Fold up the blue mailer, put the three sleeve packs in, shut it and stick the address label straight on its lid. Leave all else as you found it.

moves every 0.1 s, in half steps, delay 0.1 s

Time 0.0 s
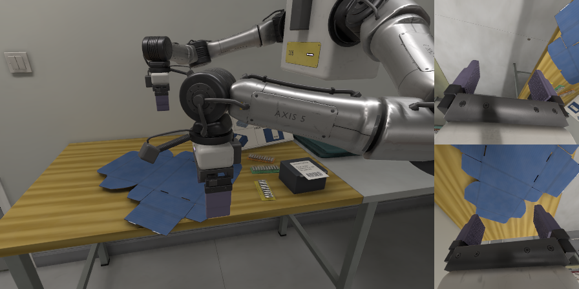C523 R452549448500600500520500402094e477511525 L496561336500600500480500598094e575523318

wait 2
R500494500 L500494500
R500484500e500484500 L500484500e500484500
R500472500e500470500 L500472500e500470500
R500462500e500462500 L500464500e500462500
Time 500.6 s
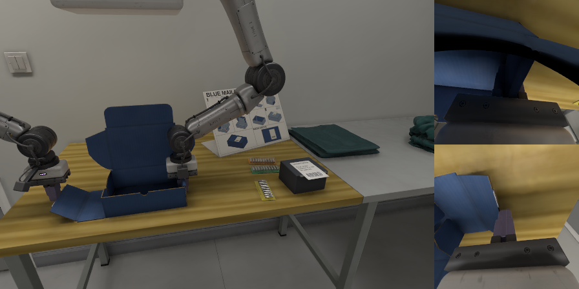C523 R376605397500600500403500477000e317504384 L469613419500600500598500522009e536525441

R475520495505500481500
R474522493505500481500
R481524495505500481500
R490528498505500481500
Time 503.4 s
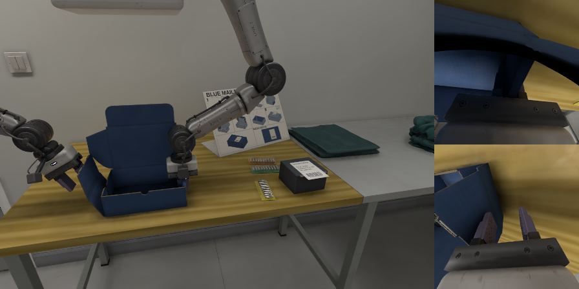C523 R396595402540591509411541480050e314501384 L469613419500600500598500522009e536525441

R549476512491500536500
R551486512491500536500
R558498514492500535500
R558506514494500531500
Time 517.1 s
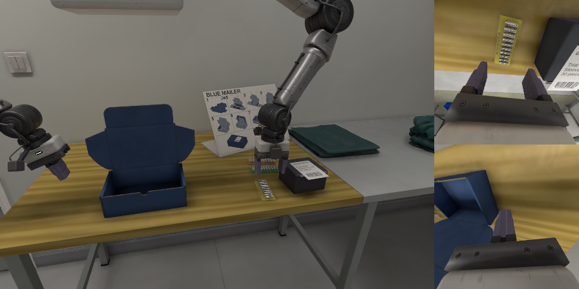C523 R388587396533594508408534479000e309493382 L540595417500600500599500510068e579482444

L494534518511502501500
L492550525517502502500
L493560529520502502500
R500500500 L495556519513502503500
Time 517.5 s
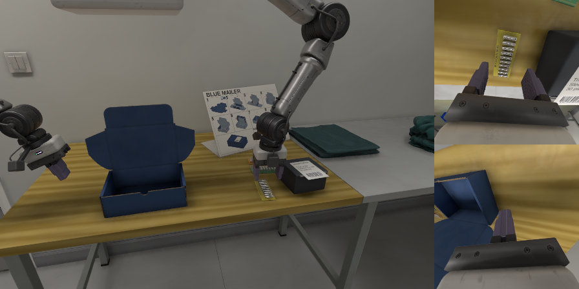C523 R388587396533594508408534479000e309493382 L539604421500599511600499509064e577488442

L498546510
L500536503
L500528500
L500516500500500500497
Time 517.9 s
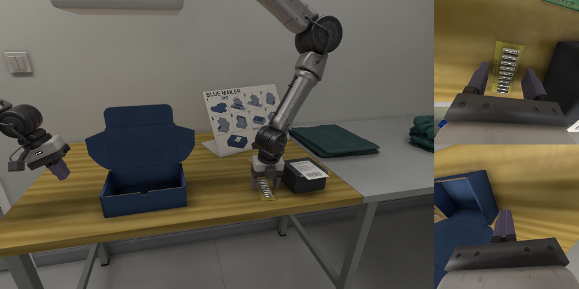C523 R388587396533594508408534479000e309493382 L539614423499599514600500508064e572495439

hold
hold
L500500500500500500496
L500500500500500500496
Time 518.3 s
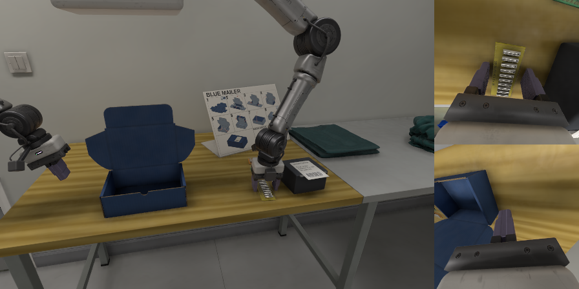C523 R388587396533594508408534479000e309493382 L539615423499599514600500508060e571497438

hold
L500500500500500500496
hold
L500500500500500500496
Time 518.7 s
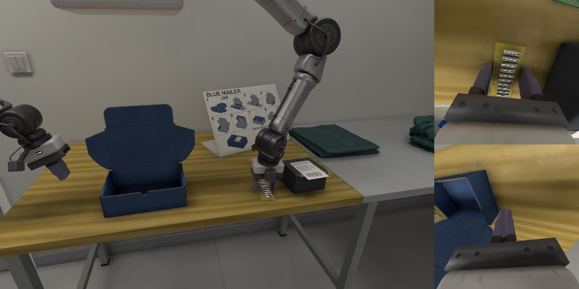C523 R388587396533594508408534479000e309493382 L539615423499599514600500508053e571497438

hold
L502500499502500499496
hold
L500502500499500498496
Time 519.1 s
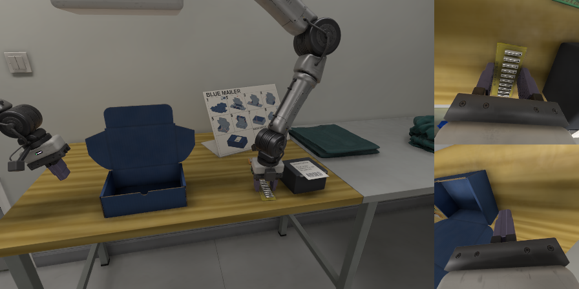C523 R388587396533594508408534479000e309493382 L539615423499599515600500508046e571497438

hold
L500502500
hold
hold
L500468500500496500500
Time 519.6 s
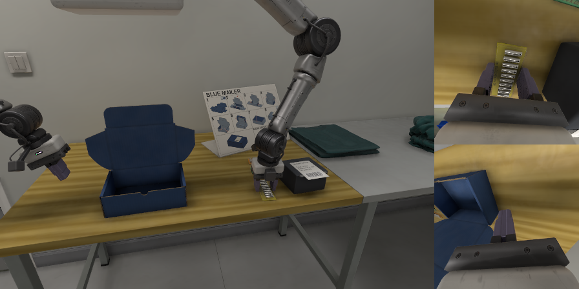C523 R388587396533594508408534479000e309493382 L539615423499599514600500508046e571497438

L497432500500492500500
L493412501500490500500
L480410498500486500500
L455430496500470500500
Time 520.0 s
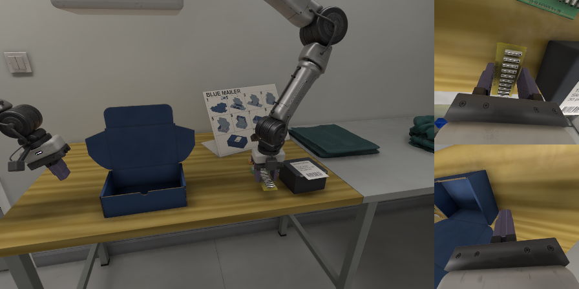C523 R389587396534594508408534479000e309493382 L538603423499599514599499513046e576489441

L431456495500456500500
L411480493500448500500
L400492492500444500500
L393498490498444501500
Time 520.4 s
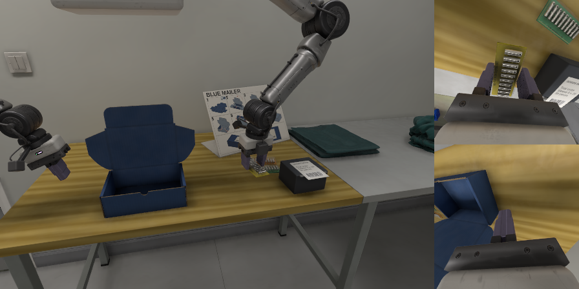C523 R388587396533594508408534479000e309493382 L524592422495599513591499541046e576488444

L392500489498444501500
L393502487500444500500
L395502486500444500500e435566525
L395502483500444500500
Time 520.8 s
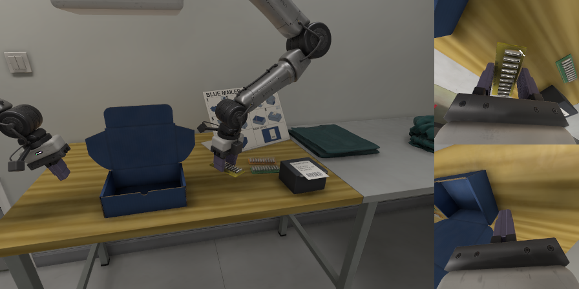C523 R388587396533594508408534479000e309493382 L501592420490599510566499575046e566501447

L397502482500444500500
L398502478500446500500
L398502478498446501500
L397502479497446500500
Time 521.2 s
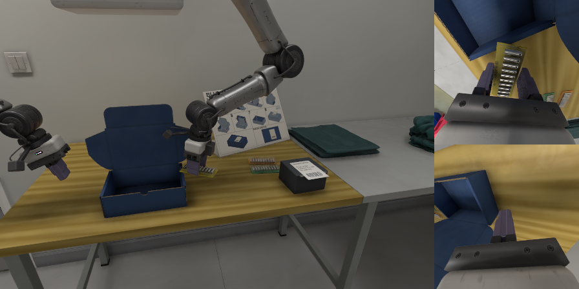C523 R388587396533594508408534479000e309493382 L478592416487599505529499596046e549515452

L398502478500446500500
L404502478500450500500
L419502481500458500500
L454500491500476500500
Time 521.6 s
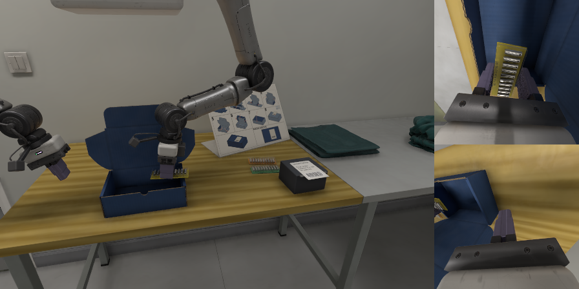C523 R388587396533594508408534479000e309493382 L456593411486599499488500599046e527525457

L485500497500492500500
hold
hold
hold
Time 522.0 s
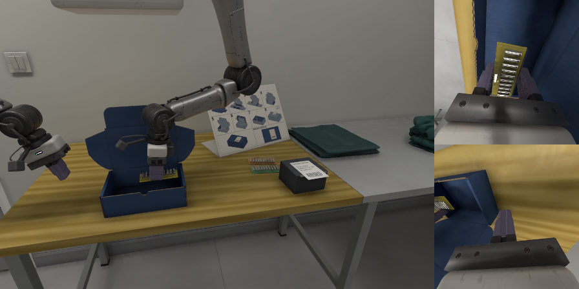C523 R389587396533594508408534479000e309493382 L450593409487599497477500597046e520527458

hold
hold
hold
L500530500
L501564502
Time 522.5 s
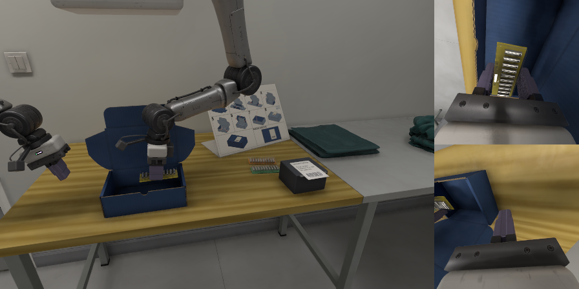C523 R388587396533594508408534479000e309493382 L450594409487599497478500597046e520527458

L500578500
L500576500
L501560502
L501540502500500500510
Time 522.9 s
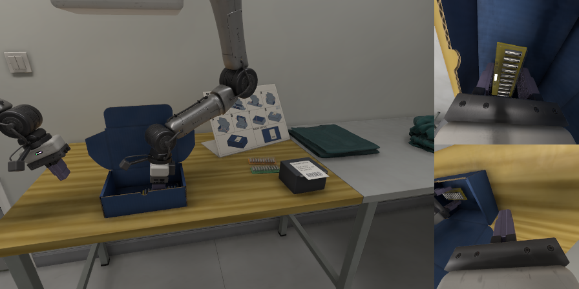C523 R388587396533594508408534479000e309493382 L450611409487599498478499597046e516529455

L500520500500500500509
hold
hold
hold
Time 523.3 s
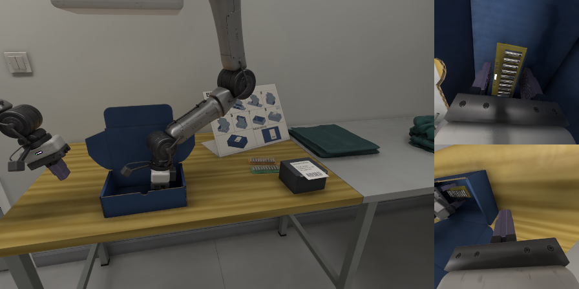C523 R388587396533594508408534479000e309493382 L450614410487599497478500597056e514530453

hold
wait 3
L500468500
L502434499
L506414501
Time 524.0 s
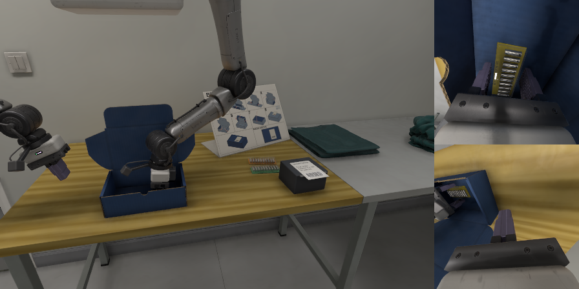C523 R388587396533594508408534479000e309493382 L450612409487599497478499597055e515529454

L514412504499500498513
L546436511500500497500
L582470518500502497500
L602490519500504497500
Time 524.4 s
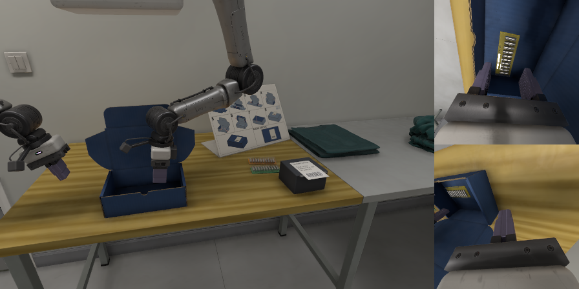C523 R388587396533594508408534479000e309493382 L454595411487599497478500597055e523526459

L603496524502504496500
L600498524502504496500
L600498521500504497500
L602498522500504497500
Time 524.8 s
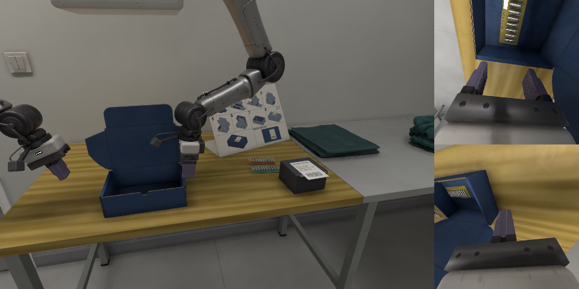C523 R388587396533594508408534479000e309493382 L477593415490599498481500598068e542517462

L600500529501504494500
L596502537501504494500
L593502543500504497500
L592502548500504497500
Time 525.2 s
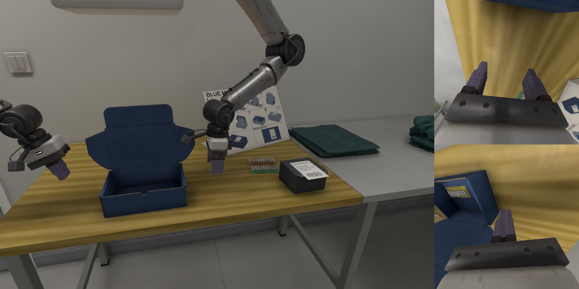C523 R388587396533594508408534479000e309493382 L498593422493600499484500599068e557504464

L589502554502504496500
L583504559502504496500
L581504560500504497500
L582504562499504496500
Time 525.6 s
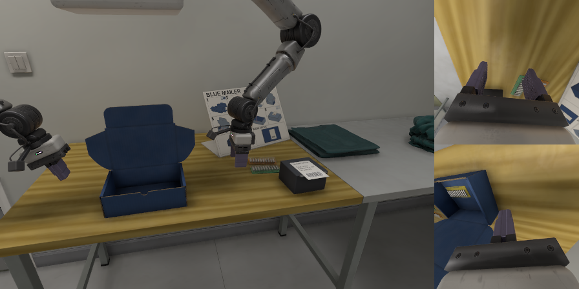C523 R388587396533594508408534479000e309493382 L518593433495600500487500599068e568490466

L582504562501504494500
L582506562502504496500
L581506560500504497500
L577504558500504497500
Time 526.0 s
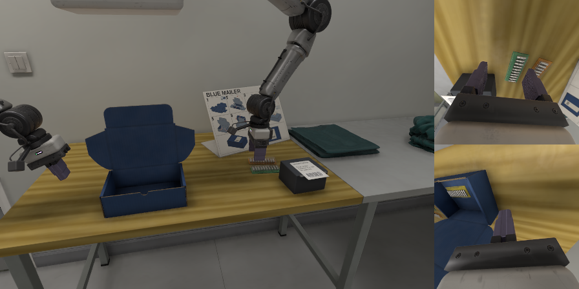C523 R388587396533594508408534479000e309493382 L536595447498600500490500599068e574479468

L566502552502502496500
L540502529
L513502510
hold
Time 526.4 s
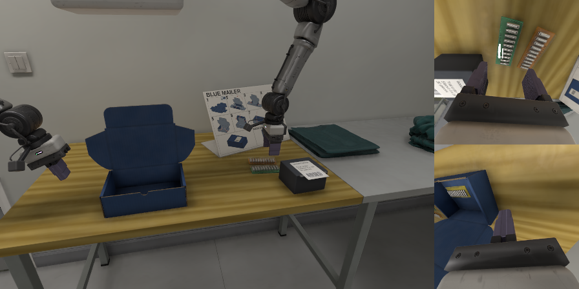C523 R389587396533594508408534479000e309493382 L550595457500600500492500600068e577473468

hold
hold
L490518498499502506496
L482536497499502514500
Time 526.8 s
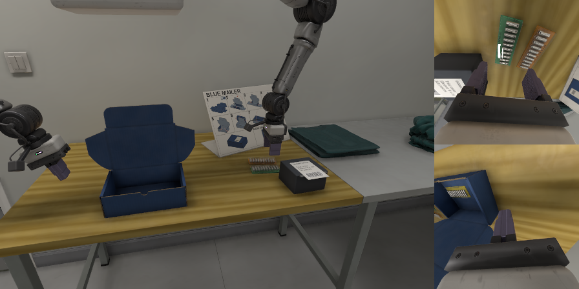C523 R388587396533594508408534479000e309493382 L550596457500600500492500600068e577473468

L475552498500502518500
L475560498500502518500
L485554497499502511500
L493544498498500504497
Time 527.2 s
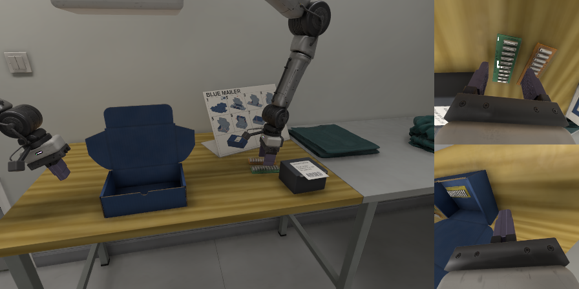C523 R388587396533594508408534479000e309493382 L545608457487599500493499600064e573482466

L500536500
L500528500
L500516500
hold
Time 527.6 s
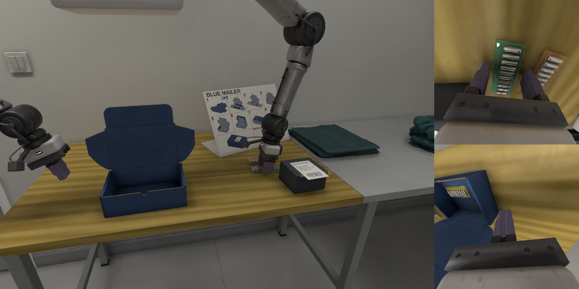C523 R388587396533594508408534479000e309493382 L544615457486599499493500600061e569489465

hold
L503500500500500500496
hold
L500500500
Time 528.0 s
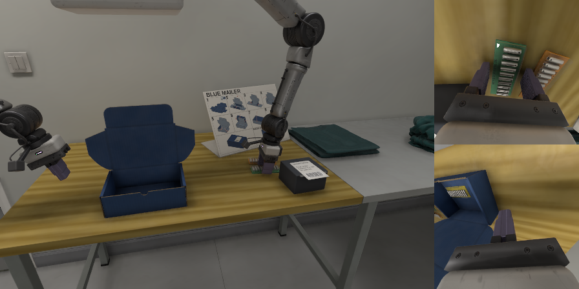C523 R388587396533594508408534479000e309493382 L545615457486599499493500600061e569490465

hold
L500498500500500500496
hold
L500500500500500500496
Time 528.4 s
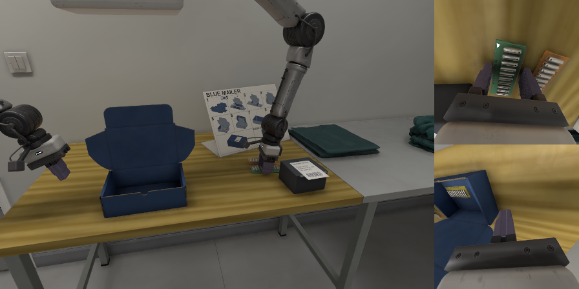C523 R388587396533594508408534479000e309493382 L544615457486599499493500600053e569490465

hold
L500500500500500500496
hold
L500500500502500499496
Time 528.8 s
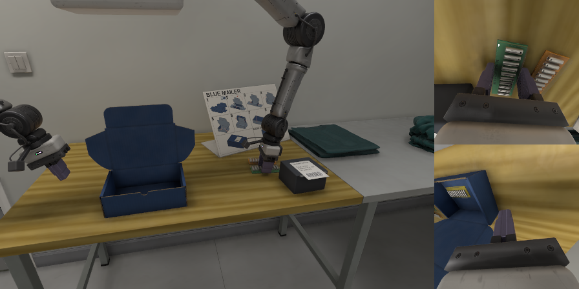C523 R388587396533594508408534479000e309493382 L544615457486599499493500600046e569490465

L500500500
hold
hold
L500470500
L500438500500500500500
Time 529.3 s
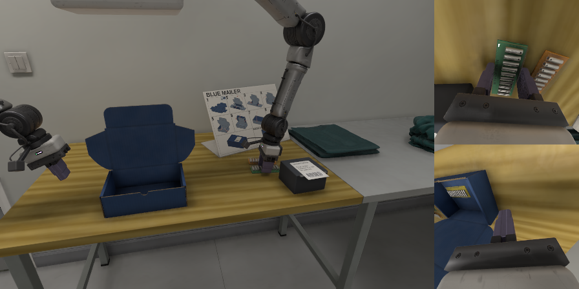C523 R388587396533594508408534479000e309493382 L544615457486599500493499600046e569490464

L497416497
L485410489498498501500
L463426471
L442452455500496500500
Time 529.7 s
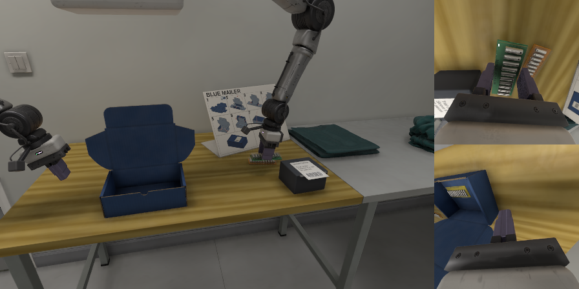C523 R388587396533594508408534479000e309493382 L543598456487599499493500600046e576476467

L426478442500494500500
L422494437
L422500437500496500500
L422500437500496500500
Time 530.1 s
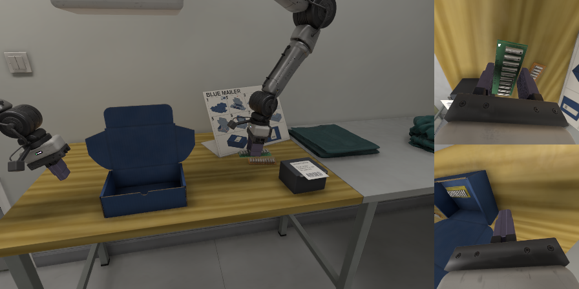C523 R388587396533594508408534479000e309493382 L529592444487599499490500599046e576478465

L422500437500496503500
L422500437500496503500
L420500441500496500500
L416500445500496500500
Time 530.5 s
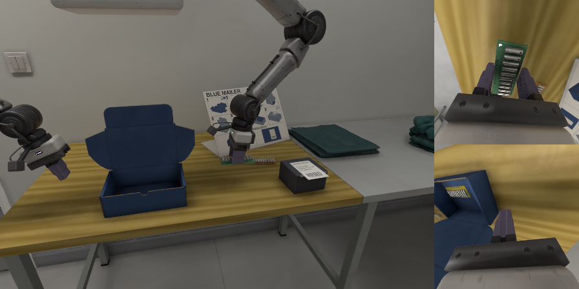C523 R388587396533594508408534479000e309493382 L512592430486599499487500599046e569491464

L414500452500496500500
L412500456500496500500e435568497
L408502464500496500500e428566498
L405504473499496498500
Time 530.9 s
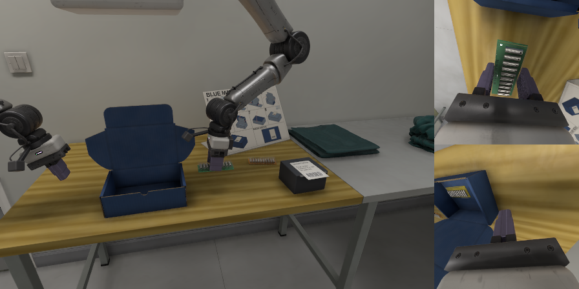C523 R388587396533594508408534479000e309493382 L493592419486599498484499599046e556506462

L403502477497496500500
L404502478500496500500
L404502481500496500500
L404502481500496500500
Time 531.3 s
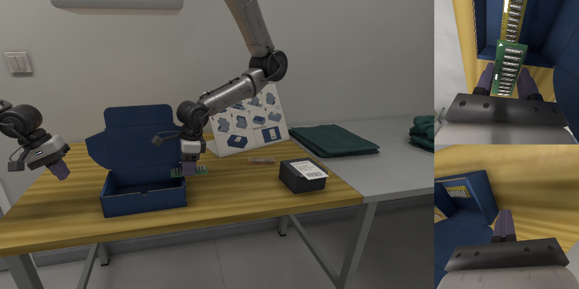C523 R388587396533594508408534479000e309493382 L472593414487599498481500598046e539519460

L411502483500496500500
L425502484500496500500
L455500490
hold
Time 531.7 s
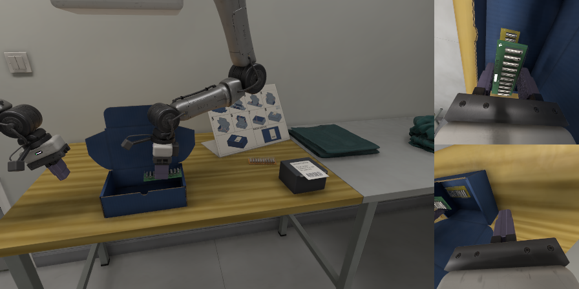C523 R388587396533594508408534479000e309493382 L452593410487599497478500597046e522527458

hold
hold
hold
L500528500
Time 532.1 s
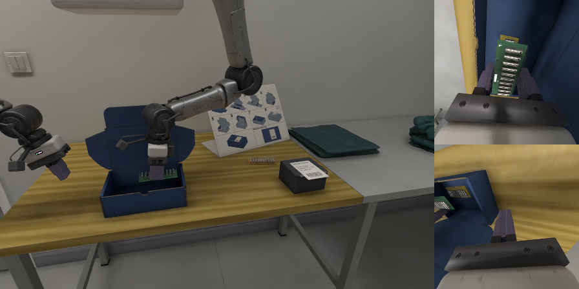C523 R388587396533594508408534479000e309493382 L451593409487599497477500597046e521527457

L501556502
L500566500
L500564500
L500552500
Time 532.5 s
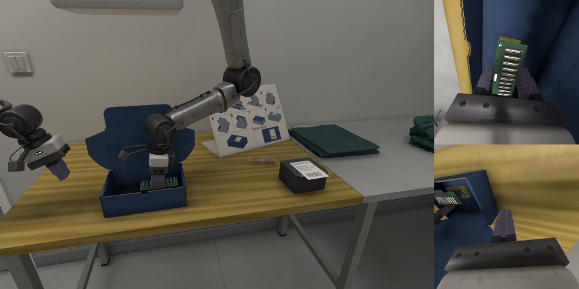C523 R388587396533594508408534479000e309493382 L450603410487599497477500597046e519528455

L500536500500500500510
L500518500500500500509
hold
hold
